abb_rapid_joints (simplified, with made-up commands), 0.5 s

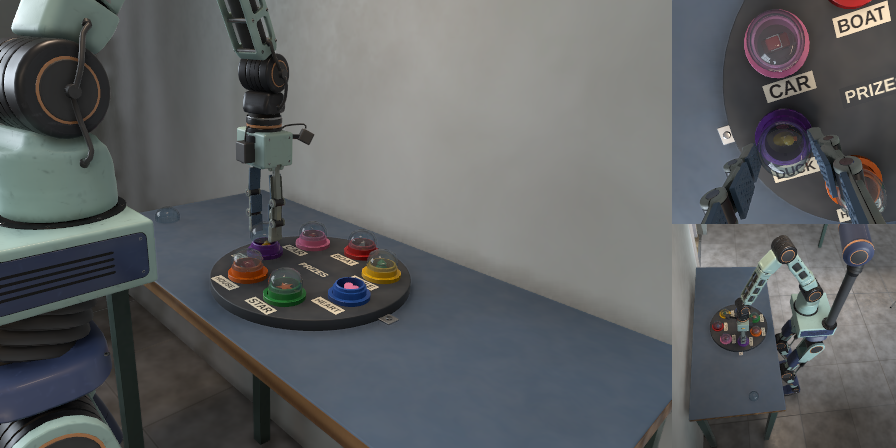R joints -12 28 2 125 -2 27 19, 407 97 76, 0 1 -100, -5 -100 -1, 52. Torso joints 416. Base. Camera -154 -673 412, 66 68 -33, 73 -69 4
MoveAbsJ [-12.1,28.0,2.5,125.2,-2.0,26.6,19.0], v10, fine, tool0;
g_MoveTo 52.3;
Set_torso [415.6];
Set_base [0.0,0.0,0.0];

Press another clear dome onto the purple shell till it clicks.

MoveAbsJ [-12.9,28.9,1.9,125.4,-2.5,25.1,19.7], v20, fine, tool0;
g_MoveTo 40.3;
Set_base [0.0,0.1,0.0];
